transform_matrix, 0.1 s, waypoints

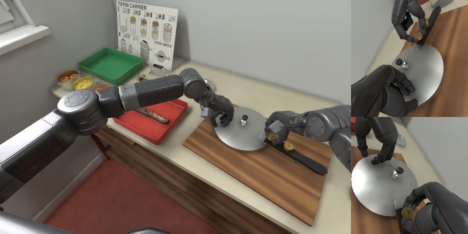R 513 -414 869, 0 0 -100, 97 26 0, 17, tips 14 30 124, 24 62 125, 5 63 125, -10 40 62, -21 39 56. L 554 -240 852, 0 0 -100, -37 93 0, 14, tips 15 -32 124, 21 -61 125, 4 -61 125, -12 -62 122, -28 -64 109. Base. Camera 118 -206 1368, 64 20 -75, 22 -97 -7
right matrix: -0.257 0.967 -0.002 0.513 0.967 0.257 0.003 -0.414 0.003 -0.001 -1.000 0.869; gripper: 0.017; thumb: 0.014 0.030 0.124; index: 0.024 0.062 0.125; middle: 0.005 0.063 0.125; ring: -0.010 0.040 0.062; little: -0.021 0.039 0.056
left matrix: -0.930 -0.367 0.001 0.554 -0.367 0.930 0.001 -0.240 -0.002 0.001 -1.000 0.852; gripper: 0.014; thumb: 0.015 -0.032 0.124; index: 0.021 -0.061 0.125; middle: 0.004 -0.061 0.125; ring: -0.012 -0.062 0.122; little: -0.028 -0.064 0.109
base: 0.000 0.000 0.000

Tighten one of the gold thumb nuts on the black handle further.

right matrix: -0.094 0.996 -0.002 0.514 0.996 0.094 -0.005 -0.414 -0.005 -0.002 -1.000 0.869; gripper: 0.002; thumb: 0.017 0.047 0.118; index: 0.023 0.052 0.122; middle: 0.005 0.054 0.121; ring: -0.010 0.040 0.059; little: -0.020 0.040 0.055
left matrix: -0.930 -0.368 0.000 0.554 -0.368 0.930 0.006 -0.240 -0.002 0.006 -1.000 0.849; gripper: 0.015; index: 0.021 -0.063 0.126; ring: -0.012 -0.063 0.122
